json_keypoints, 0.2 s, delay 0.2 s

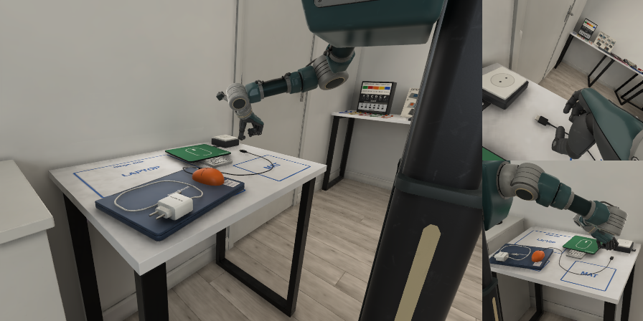R 481 -394 817, 18 -15 -97, -14 -98 13, 15, tips 17 26 106, 17 68 108, 6 44 74, -10 40 66, -22 39 60. Base. Camera -39 430 1027, 53 -80 -30, -82 -56 5
{"arm": {"points": [459.4, -375.8, 933.2, 483.1, -377.0, 814.3, 478.3, -411.8, 818.9], "thumb": [16.9, 25.6, 106.3], "index": [17.0, 68.5, 107.7], "middle": [6.1, 43.6, 74.1], "ring": [-9.7, 40.4, 66.3], "little": [-21.7, 39.2, 59.9]}, "base": [0.0, 0.0, 0.000]}

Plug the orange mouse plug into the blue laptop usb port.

{"arm": {"points": [488.7, -398.2, 904.1, 497.1, -391.4, 783.3, 493.0, -426.2, 786.2], "thumb": [16.6, 25.1, 106.3], "index": [16.6, 68.5, 107.6], "middle": [6.0, 43.7, 74.2], "ring": [-9.7, 40.5, 66.3], "little": [-21.5, 39.2, 60.0]}, "base": [-0.2, 0.0, 0.000]}
